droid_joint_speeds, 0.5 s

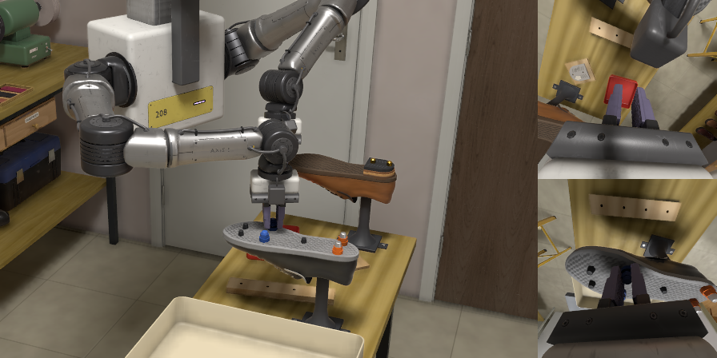R joints 91 34 -92 95 91 -89 -79, 552 -150 221, -1 0 -100, 64 77 0, 15. L joints 127 12 -123 114 105 -45 46, 442 -21 270, 18 -19 -96, -71 -70 0, 18. Torso joints 316. Base. Camera 1586 -1257 1004, -63 66 -42, 72 70 3

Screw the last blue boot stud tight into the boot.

[0.01, 0.00, -0.01, 0.01, 0.01, 0.01, 2.02, 1.00, 0.00, 0.00, -0.01, 0.00, 0.00, 0.01, 0.00, 0.81, 0.001, 0.000, 0.000, 0.000]
